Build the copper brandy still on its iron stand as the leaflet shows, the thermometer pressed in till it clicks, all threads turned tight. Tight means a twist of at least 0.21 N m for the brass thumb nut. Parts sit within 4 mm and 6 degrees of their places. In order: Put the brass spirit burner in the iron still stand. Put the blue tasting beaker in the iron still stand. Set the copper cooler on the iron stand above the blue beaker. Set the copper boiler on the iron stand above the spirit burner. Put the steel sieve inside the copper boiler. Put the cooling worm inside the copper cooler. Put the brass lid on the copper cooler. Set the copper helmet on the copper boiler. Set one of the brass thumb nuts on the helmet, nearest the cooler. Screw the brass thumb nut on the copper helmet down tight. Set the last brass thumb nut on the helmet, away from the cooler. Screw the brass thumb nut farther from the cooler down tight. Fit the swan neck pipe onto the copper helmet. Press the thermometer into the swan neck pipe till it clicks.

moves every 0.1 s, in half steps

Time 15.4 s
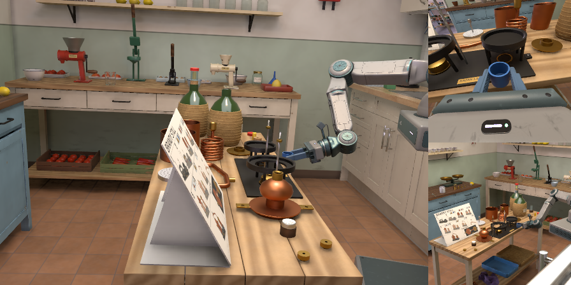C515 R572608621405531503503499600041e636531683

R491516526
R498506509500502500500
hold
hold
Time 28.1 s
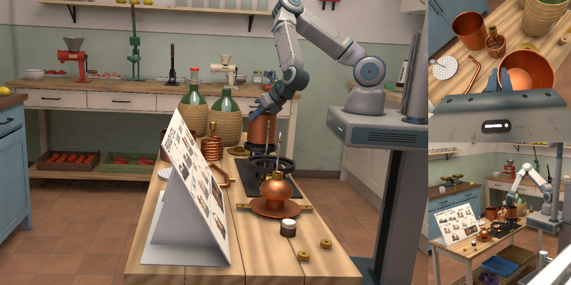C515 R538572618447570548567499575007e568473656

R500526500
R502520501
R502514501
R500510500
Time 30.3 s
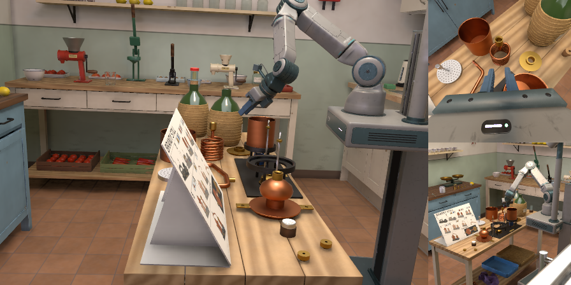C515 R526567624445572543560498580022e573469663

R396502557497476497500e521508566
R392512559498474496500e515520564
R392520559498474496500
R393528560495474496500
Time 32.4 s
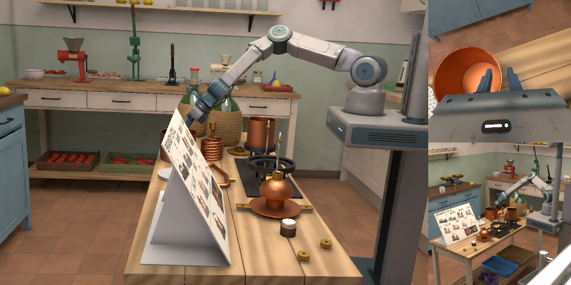C515 R470596654439578514520499598032e567500684

R495518503
hold
R500500500
R500500500500500500468
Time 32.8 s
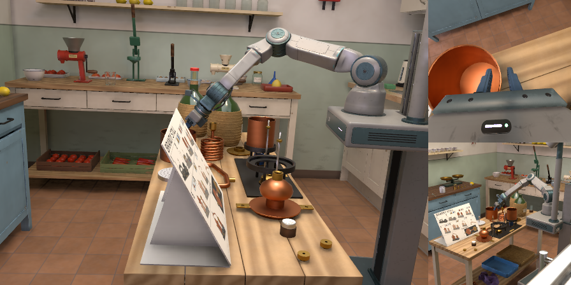C515 R469598654439578514520499598032e566502684

hold
hold
hold
hold
hold
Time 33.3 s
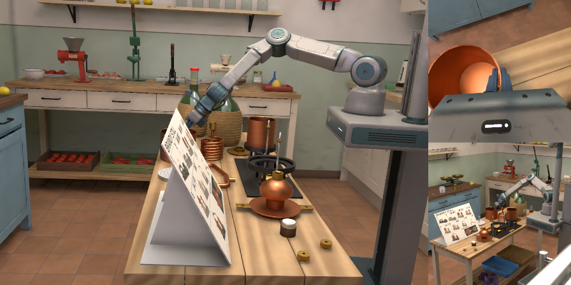C515 R469598654439578514520499598006e566502684

R499476492500498500500
R498450480500494500500
R497424451499484502500e509454492
R500412425497476503500e510450488
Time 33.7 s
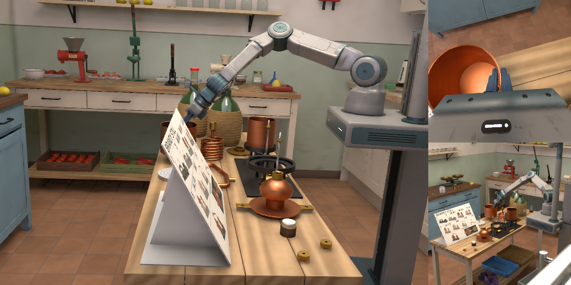C515 R469588647438578509512497599006e567496682

R502412403496468502500e508450481
R507416394497464500500
R514420389497460500500
R519424389497458500500
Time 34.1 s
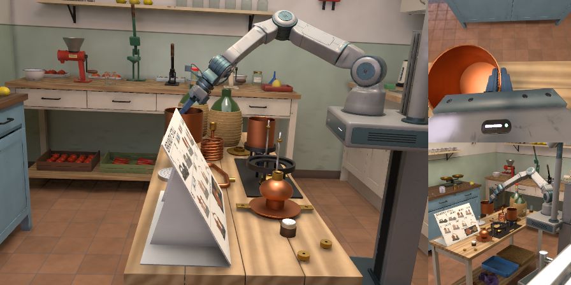C515 R471571624439578491483498599006e569485677

R529426389496456502500e509474492
R542428389496454502500e508482499
R554432394497452500500e509486505
R564436397497450500500e508494509
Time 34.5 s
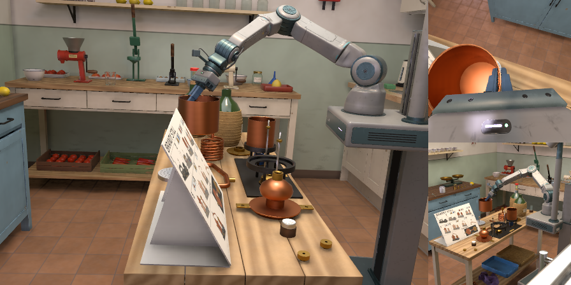C515 R480556600446579470450497586006e571480676

R577444403497448500500
R592454410496448499500
R605464420496448499500
R613476430496448499500
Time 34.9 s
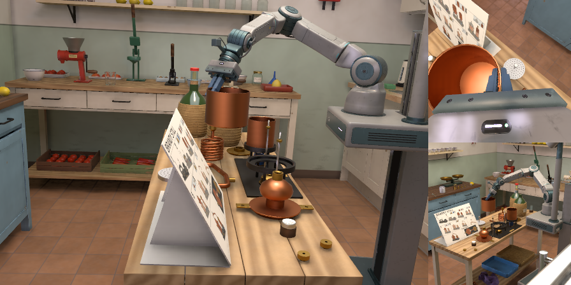C515 R501548581461578451420498560006e573481679

R619496440498448499500
R618516452498452499500
R607538464497460497500e491544524
R592558477498470496500e488550518
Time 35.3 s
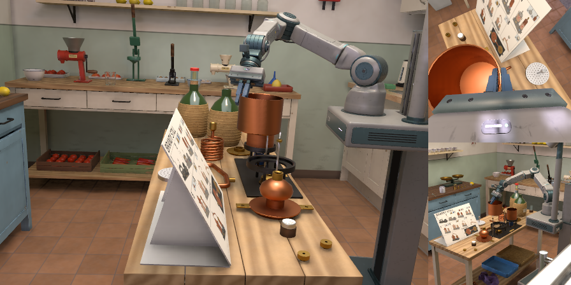C515 R524553571479578441405498531006e572486684

R571578486498478496500e484550510
R552590491498484496500
R529580496498490496500
R516562500
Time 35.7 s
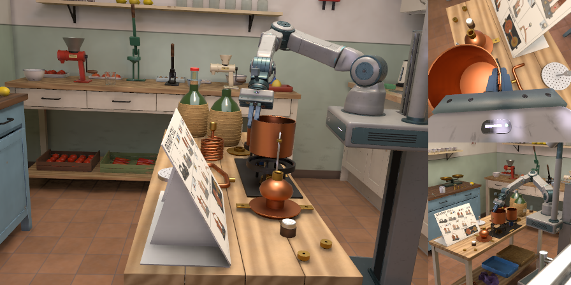C515 R533571569486578439402498521006e569495684

R507532501
hold
hold
hold
hold
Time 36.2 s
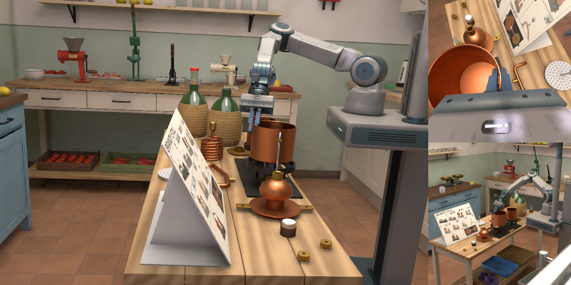C515 R534574569486578439402499521006e568497683

R502498501499500494500
R500502503
R500510503499500494500
R503518503
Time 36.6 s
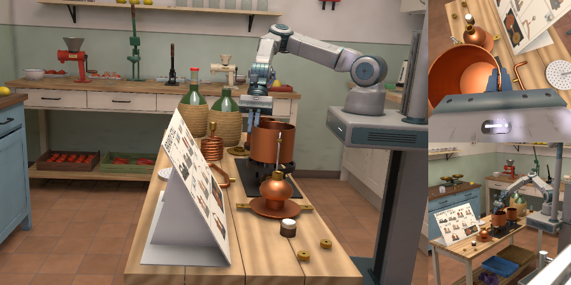C515 R534575570488578439402500520006e567498684

R504520501
R502518501
R502512501
R503508500
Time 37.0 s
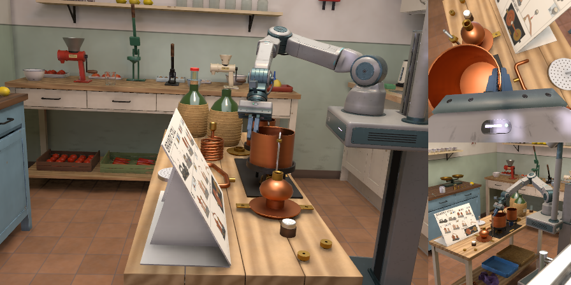C515 R534580570488578439402501520006e566500683

R503504500
hold
hold
R502500501500500500516
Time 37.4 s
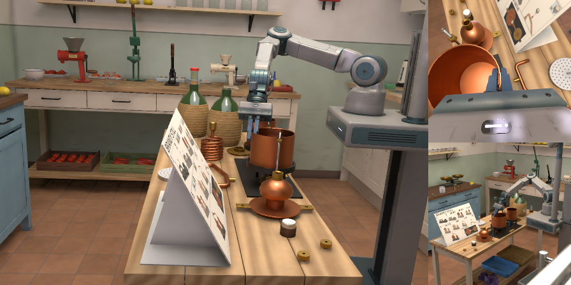C515 R534580570488578439402501520006e566501683

R502498501
hold
hold
hold
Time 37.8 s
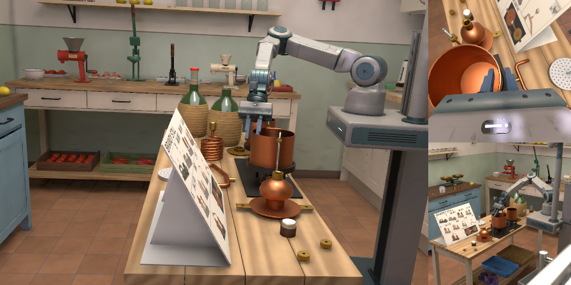C515 R534580570488578439402501520022e566500683

hold
hold
R500476500
R500452500
R492444501500504500500
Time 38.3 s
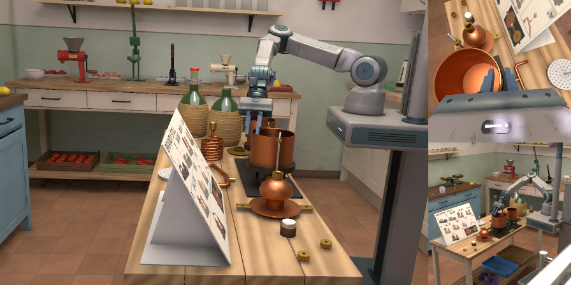C515 R534575570488578439402501520022e567498683

R476452504500512500500
R451466509499524502500e510470498
R432482514499534502522
R415500518497542500500
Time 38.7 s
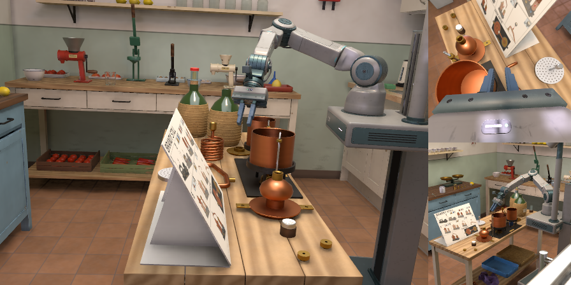C515 R524568572478578442407500536024e569491682

R404514519497548503500e492472462
R398526522497552503500e483492460
R397532524497552503500e476518467
R392542527499554504500e467548470
